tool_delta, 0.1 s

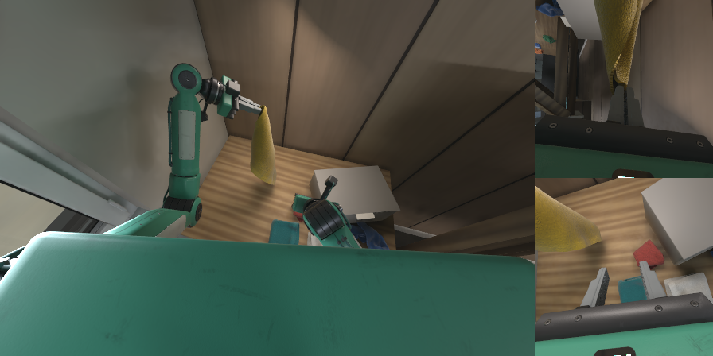R 135 575 268, 1 79 61, 96 15 -22, 45. L -35 366 487, 83 53 17, -10 -15 98, 2. Base. Head 3 58. Camera 1703, 0 85 53, 100 0 0

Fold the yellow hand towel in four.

R500500500 L499496501512497507498 E499500
